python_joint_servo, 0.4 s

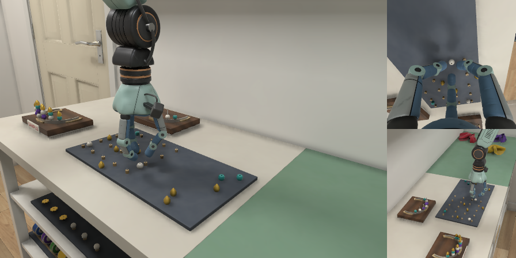R joints -2 29 122 -1 21 -132, 394 13 51, 1 0 -100, -70 71 -1, 23, tips 0 -19 146, 17 9 146, -17 10 146. Torso joints 286. Base. Camera 57 -414 303, 72 60 -35, 65 -76 4
arm.servo_j([-0.032, 0.515, 2.133, -0.014, 0.359, -2.305])
arm.gripper.move(0.023)
arm.move_thumb(0.000, -0.019, 0.146)
arm.move_index(0.017, 0.009, 0.146)
arm.move_middle(-0.017, 0.010, 0.146)
torso.move(0.286)
base.move(0.000, 0.000, 0.000)

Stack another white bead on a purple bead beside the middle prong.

arm.servo_j([-0.032, 0.574, 2.125, -0.017, 0.307, -2.302])
arm.move_index(0.017, 0.010, 0.146)
arm.move_middle(-0.016, 0.009, 0.146)
